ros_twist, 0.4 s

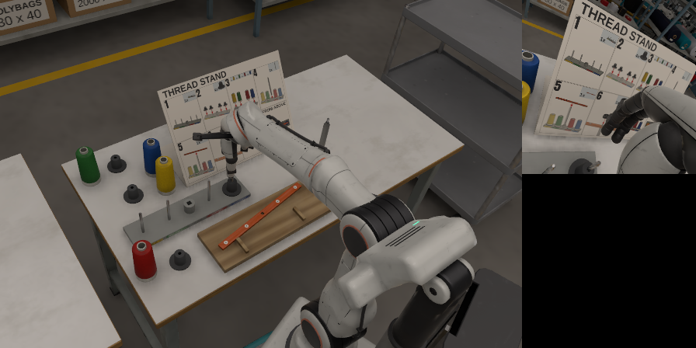R 530 -233 906, 1 1 -100, 65 -76 0, 66, tips 21 23 177, 34 110 178, 9 110 178, -14 56 91, -30 55 83. Base. Camera -15 523 1890, 34 -58 -74, -81 -58 8

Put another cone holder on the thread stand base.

twist: {linear: {x: 0.123, y: 0.158, z: 0.092}, angular: {x: 0.00, y: 0.00, z: 0.18}}
gripper: {position: 0.066}
thumb: {thumb_x: 0.000, thumb_y: 0.000, thumb_z: 0.000}
index: {index_x: 0.000, index_y: 0.000, index_z: 0.000}
middle: {middle_x: 0.000, middle_y: 0.000, middle_z: 0.000}
ring: {ring_x: -0.002, ring_y: 0.003, ring_z: 0.005}
little: {little_x: 0.000, little_y: 0.000, little_z: 0.000}
cmd_vel: {linear: {x: 0.000, y: 0.000}, angular: {z: 0.000}}
